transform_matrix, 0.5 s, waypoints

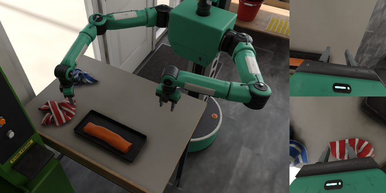R 755 -396 848, -1 -1 -100, 71 71 -1, 53. L 563 111 960, 0 0 -100, -11 99 0, 50. Base. Camera 1279 500 1941, -54 -39 -75, -59 80 0
right matrix: -0.706 0.708 -0.010 0.755 0.708 0.706 -0.005 -0.396 0.003 -0.011 -1.000 0.848; gripper: 0.053
left matrix: -0.994 -0.109 -0.002 0.563 -0.109 0.994 -0.003 0.111 0.002 -0.002 -1.000 0.960; gripper: 0.050
base: 0.000 0.000 0.000

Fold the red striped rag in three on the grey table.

right matrix: -0.708 0.706 -0.009 0.760 0.706 0.708 -0.006 -0.396 0.002 -0.011 -1.000 0.815
left matrix: -0.994 -0.109 -0.002 0.563 -0.109 0.994 -0.003 0.111 0.002 -0.003 -1.000 0.960
